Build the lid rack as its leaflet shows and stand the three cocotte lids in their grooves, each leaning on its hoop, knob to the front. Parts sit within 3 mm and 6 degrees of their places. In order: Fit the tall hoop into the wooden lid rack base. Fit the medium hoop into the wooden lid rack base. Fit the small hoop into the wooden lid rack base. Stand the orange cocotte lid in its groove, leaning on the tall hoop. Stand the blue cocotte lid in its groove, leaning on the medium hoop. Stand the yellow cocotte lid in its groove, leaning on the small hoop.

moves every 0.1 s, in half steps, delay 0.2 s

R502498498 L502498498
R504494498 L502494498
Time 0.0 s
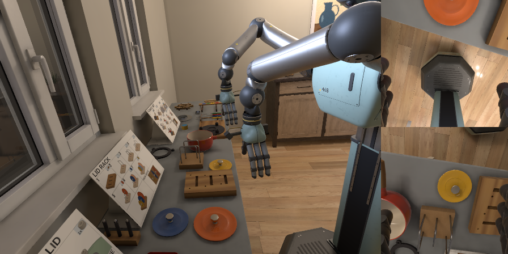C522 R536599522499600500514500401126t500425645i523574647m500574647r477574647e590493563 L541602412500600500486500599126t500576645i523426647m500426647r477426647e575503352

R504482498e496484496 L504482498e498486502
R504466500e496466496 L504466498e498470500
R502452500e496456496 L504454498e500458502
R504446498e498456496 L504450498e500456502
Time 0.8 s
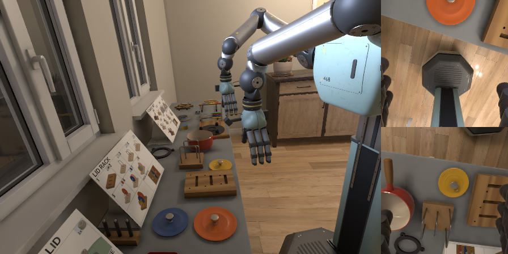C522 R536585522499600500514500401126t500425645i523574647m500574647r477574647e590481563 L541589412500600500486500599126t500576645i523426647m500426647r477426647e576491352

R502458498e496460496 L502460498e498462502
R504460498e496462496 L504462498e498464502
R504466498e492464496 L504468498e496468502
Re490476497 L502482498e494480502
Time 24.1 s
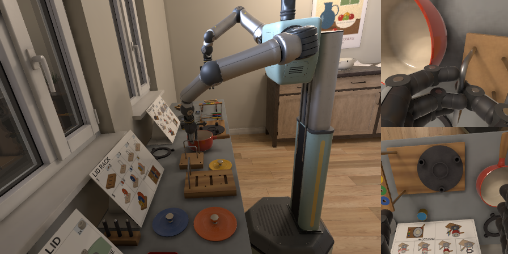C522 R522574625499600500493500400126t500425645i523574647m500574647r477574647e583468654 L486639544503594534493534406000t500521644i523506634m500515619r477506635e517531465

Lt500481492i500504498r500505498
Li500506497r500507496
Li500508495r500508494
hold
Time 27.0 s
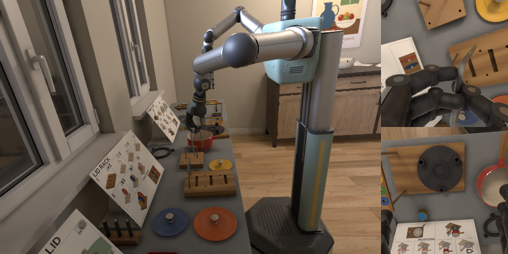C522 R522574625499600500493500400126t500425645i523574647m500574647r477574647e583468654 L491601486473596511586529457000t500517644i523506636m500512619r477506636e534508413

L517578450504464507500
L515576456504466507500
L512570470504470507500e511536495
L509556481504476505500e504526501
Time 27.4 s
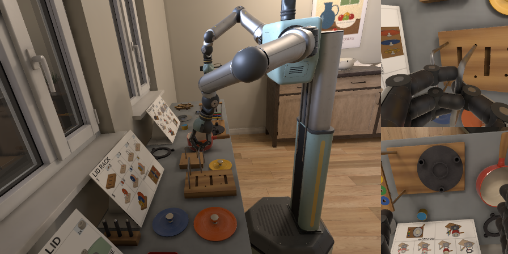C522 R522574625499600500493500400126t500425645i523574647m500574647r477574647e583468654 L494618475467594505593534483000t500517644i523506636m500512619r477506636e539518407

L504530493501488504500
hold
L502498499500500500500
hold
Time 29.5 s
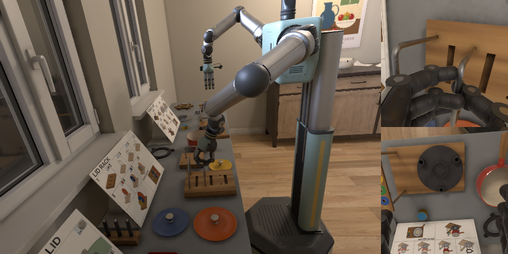C522 R522574625499600500493500400126t500425645i523574647m500574647r477574647e583467654 L495638472462592501592538497000t500517644i523506636m500512619r477506636e541530408

hold
Lt500501499i500501499m500505501r500501499
Lt500514500i500502497r500502497
Lr500503496
Lt500513499i500502496r500503496
Lt500513500i500500499r500501499
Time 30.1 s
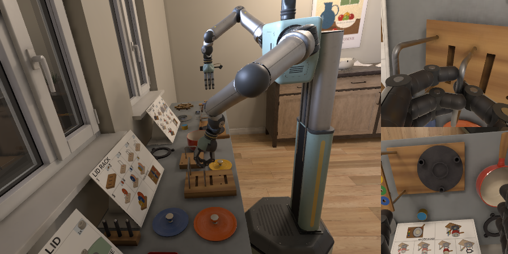C522 R522574625499600500493500400126t500425645i523574647m500574647r477574647e583467654 L495637472462592501592538497000t500522644i523507635m500515619r477506635e541530408

Lt500507500i500499501r500500501
Lt500502500i500499502r500499503
Lt500499500i500499502
Lr500499501
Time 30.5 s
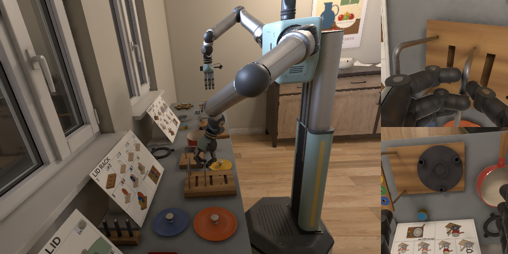C522 R522574625499600500493500400126t500425645i523574647m500574647r477574647e583467654 L495637472462592501592538497001t500536644i523508632m500518618r477508633e541530408

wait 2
L501476498
L502452499500504500500e500472492
L501440504498516499500t500501500
L501440510495528495500t500501501
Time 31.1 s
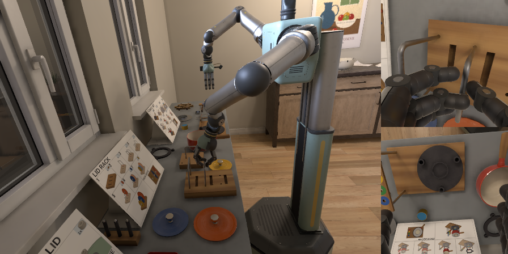C522 R522574625499600500493500400126t500425645i523574647m500574647r477574647e583467654 L495634472462592501592538497000t500536644i523507634m500518619r477507635e541529407

L496444524493534491500t500502501
L493452535495534491500
L491460542496534493500
L491466548496534495500
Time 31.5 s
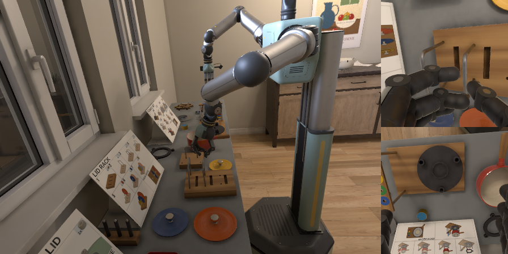C522 R522574625499600500493500400126t500425645i523574647m500574647r477574647e583467654 L495622476467594506591534476002t500537645i523507634m500518619r477507635e540522407

L490472553496534495500e466480535
L490480555498536494500e467482538
L489486557499536496500
L489492557499534496500
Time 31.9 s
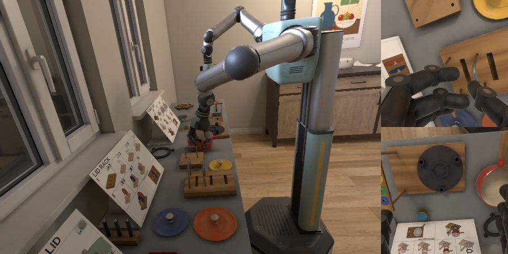C522 R522574625499600500493500400126t500425645i523574647m500574647r477574647e583467654 L492615487473596512583529452002t500538645i523507634m500518619r477507635e535517412

L489496557499534496500
L488498560501536498500
L489500557501534498500
L489504557501534498500e474496549
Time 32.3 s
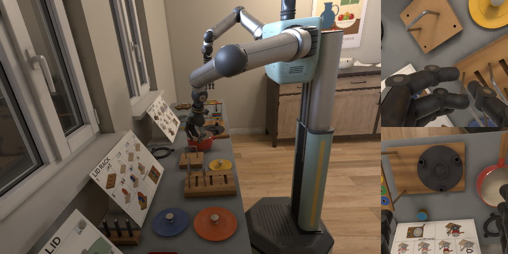C522 R522574625499600500493500400126t500425645i523574647m500574647r477574647e583467654 L490614500480596517568526431002t500538645i523507634m500518619r477507635e528516422

L489506557502536499500
L489510557504536499500
L490516553504534499500
L489520551504534501500
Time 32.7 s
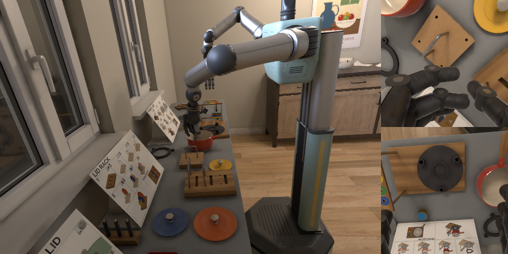C522 R522574625499600500493500400126t500425645i523574647m500574647r477574647e583468654 L487615513487597523547526416002t500538645i523507634m500518619r477507635e523516432

L490526546504534501500
L490532546506536500500
L493538541507536502500
L493542533507534502500
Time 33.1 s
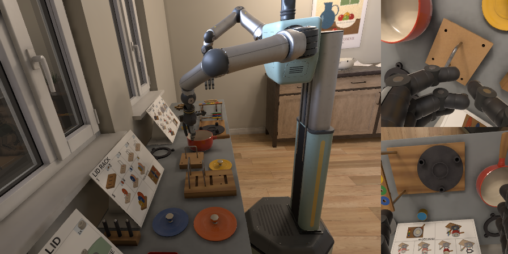C522 R522574625499600500493500400126t500425645i523574647m500574647r477574647e583468654 L484621525495596528524529407002t500538645i523507634m500518619r477507635e519519442

L496548522507532502500e495524541
L497548511507530504500e495522535
L501530504505518503500e498518521
L502508499
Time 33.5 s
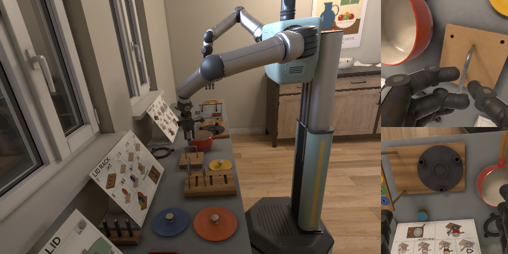C522 R522574625499600500493500400126t500425645i523574647m500574647r477574647e583468654 L483631532502594533498533406002t500538645i523507634m500518619r477507635e517524452

hold
hold
L504508499500502500500
L504518501
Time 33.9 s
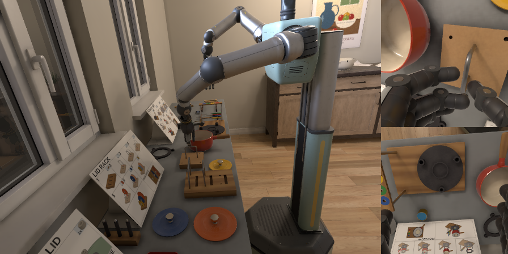C522 R522574625499600500493500400126t500425645i523574647m500574647r477574647e583468654 L483634532503594534494535406002t500538645i523507634m500518619r477507635e517526454

L502526501
L502530501
L504528501501500502500
L504522499
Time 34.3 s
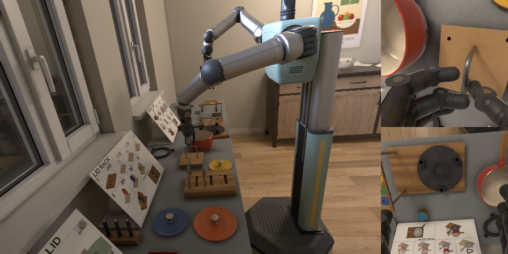C522 R522574625499600500493500400126t500425645i523574647m500574647r477574647e583468654 L483638533503594534493534406002t500538645i523507634m500518619r477507635e518528456

L503512497
hold
hold
Lt500490500
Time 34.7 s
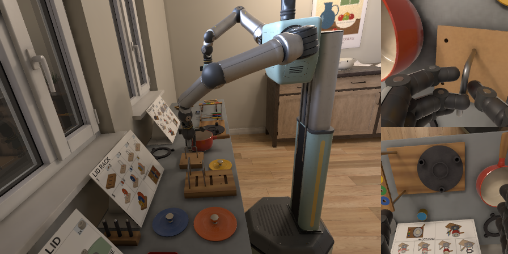C522 R522574625499600500493500400126t500425645i523574647m500574647r477574647e583468654 L483643533503594534492534406002t500538645i523507634m500518619r477507635e518532457

Lt500488502
Lt500482498
Lt500482497
Lt500481495
Lt500481494m500501500
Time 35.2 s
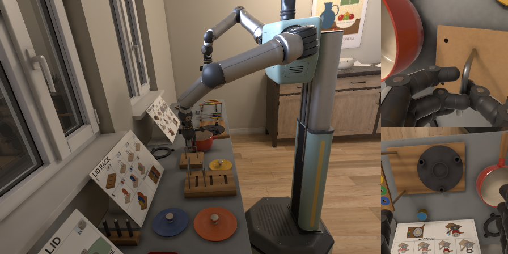C522 R522574625499600500493500400126t500425645i523574647m500574647r477574647e583468654 L483643533503594534492534406000t500527646i523507634m500518619r477507635e518532457

Lt500480493
Lt500479492i500502500r500502499
L501498498t500479490i500503499r500504498
Lt500479490i500505498r500505497
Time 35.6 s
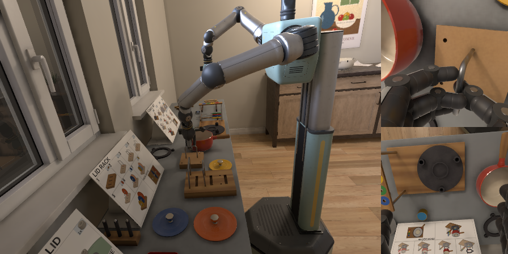C522 R522574625499600500493500400126t500425645i523574647m500574647r477574647e583468654 L483643533503594534493534406000t500520645i523506635m500514620r477505635e518532457

Li500506496r500507495
Li500507495r500508494
L501494498
L502476499
L502456499
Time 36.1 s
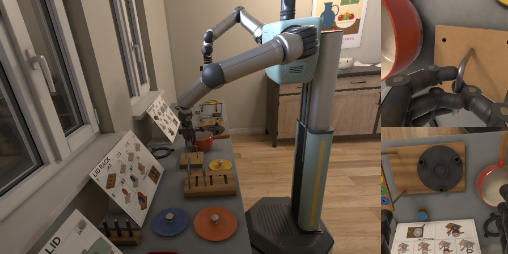C522 R522574625499600500493500400126t500425645i523574647m500574647r477574647e583468654 L483643533503594534492535406000t500518644i523506636m500513619r477506635e518532457

L503444497498492499500
L507436494496484499500
L514430482494474500500e496458472
L523432471493466498500
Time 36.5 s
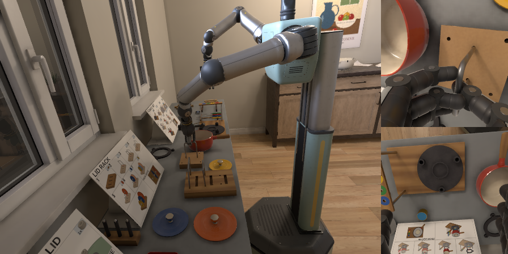C522 R522574625499600500493500400126t500425645i523574647m500574647r477574647e583468654 L483635533502594534495534406000t500518644i523506635m500513619r477506635e518528454

L528436459493462498500
L534444451495464497500
L539452445496464499500
L542462442496462499500
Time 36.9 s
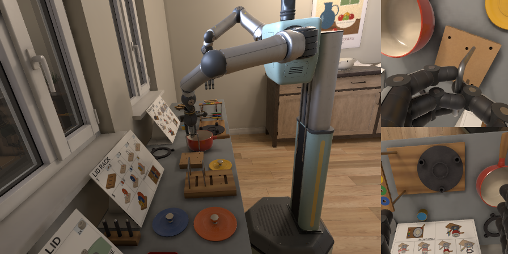C522 R522574625500600500493500400126t500425645i523574647m500574647r477574647e584468654 L487621527495596529518529406000t500518644i523506635m500513619r477506635e518519445

L543468440496462499500e519482451
L545470439496464499500e521482450
L545472439498464501500e525486449
L545478437498462501500e526488451
